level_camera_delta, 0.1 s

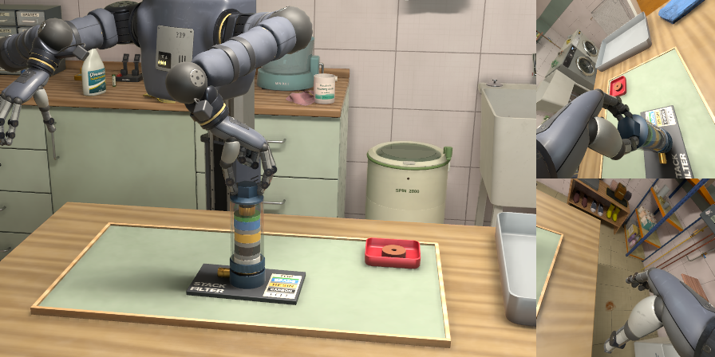R -509 452 1604, 0 100 0, -58 0 -81, 96, tips 15 -12 123, 21 106 124, 4 106 125, -13 107 122, -28 104 102. L -37 482 1348, 0 100 0, -98 0 -17, 30, tips 16 -23 124, 24 -69 125, 6 -69 125, -10 -43 56, -22 -42 51. Base. Camera 693, 0 33 95, 100 0 0

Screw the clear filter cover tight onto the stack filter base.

R500500500 L500501501501555500486t500478494i499511497m500510497r500500500l500500500 B500500500
